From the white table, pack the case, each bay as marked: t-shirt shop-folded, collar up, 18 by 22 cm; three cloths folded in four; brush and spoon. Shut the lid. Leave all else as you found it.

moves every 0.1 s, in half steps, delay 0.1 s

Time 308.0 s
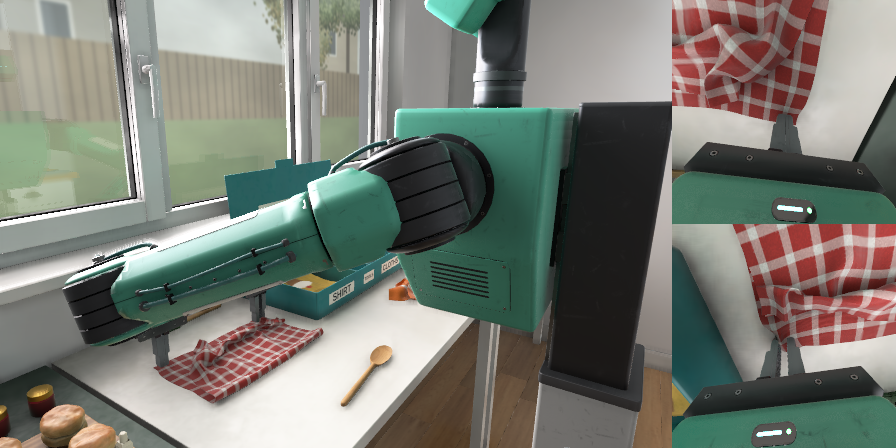C514 R452634526500600500442500418010e537553553 L407633472500600500438500422000e432558384

R503508500500500500495
hold
hold
hold
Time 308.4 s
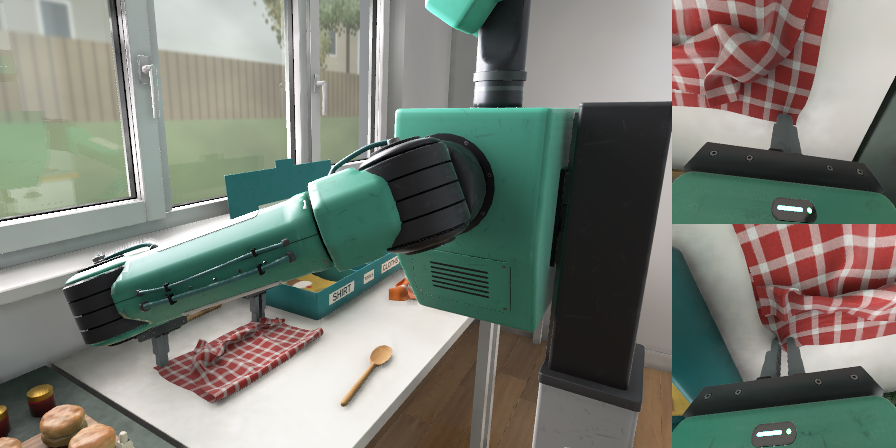C514 R452634526500600500442500418010e538553553 L407633472500600500438500422000e432558384

L502506499
hold
L502508499
hold
hold
hold
hold
L502506499
hold
L502508499
hold
hold
hold
L502506499
hold
L502508499
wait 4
L502506499
hold
L502508499
hold
hold
hold
L502506499
hold
L502508499
hold
hold
hold
L502506499
hold
L502508499
hold
hold
L502506499
hold
L502508499
hold
hold
hold
L502506499
hold
hold
L502502499
L502504499
L502502499
L502498499500500500509
L503490500
L505482504500500500528
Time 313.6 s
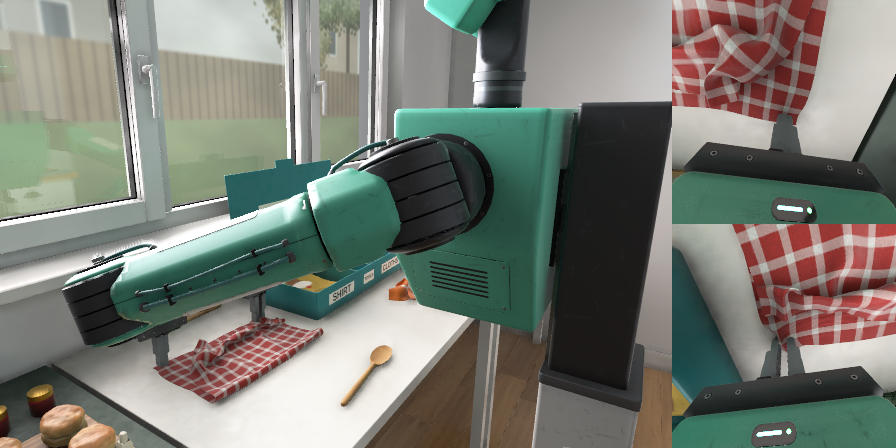C514 R452634526500600500442500418010e538553553 L407633472500600500437500422008e432558384

L507482507500502500500
L509490509500506500514
L510496510500508500500
L510500508500506500508
